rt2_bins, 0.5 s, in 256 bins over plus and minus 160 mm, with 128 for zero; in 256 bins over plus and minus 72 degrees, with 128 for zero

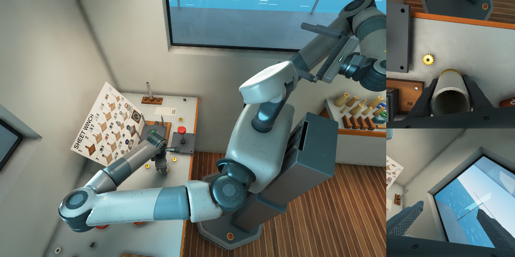R 56 -266 1406, 95 -30 -8, -17 -72 67, 128. L 407 147 840, 0 0 -100, -59 80 0, 58. Base. Camera 86 430 1783, 26 -50 -82, -89 -45 0

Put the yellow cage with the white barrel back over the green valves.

0 128 128 128 128 128 128 0 152 114 176 128 128 139 160 128 128 128
